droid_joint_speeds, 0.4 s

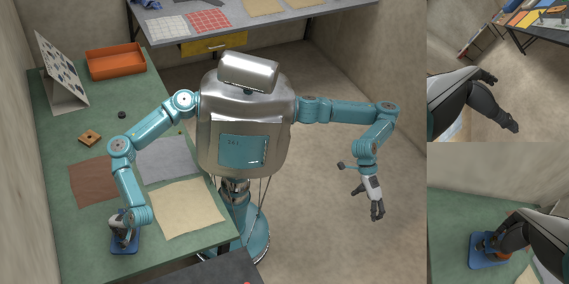R joints 72 53 -75 81 56 -115 145, 466 -457 116, 1 0 -100, -50 -86 0, 0, tips 13 36 124, 17 59 125, 7 44 70. L joints 119 93 -101 131 64 -85 65, 400 430 282, 0 0 -100, -88 -47 0, 96, tips 15 12 123, 21 -106 124, 4 -106 125. Torso joints 343. Base. Camera 1261 -132 1512, -68 1 -73, -3 100 3

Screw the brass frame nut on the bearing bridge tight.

[0.00, 0.00, 0.00, 0.00, 0.00, 0.00, 0.00, 0.91, -0.010, -0.050, 0.013, -0.008, 0.047, 0.012, 0.000, 0.000, 0.000, 0.00, 0.00, 0.00, 0.00, 0.00, 0.00, 0.00, 0.00, 0.000, 0.000, 0.000, 0.000, 0.000, 0.000, 0.000, 0.000, 0.000, 0.000, 0.000, 0.000, 0.000]
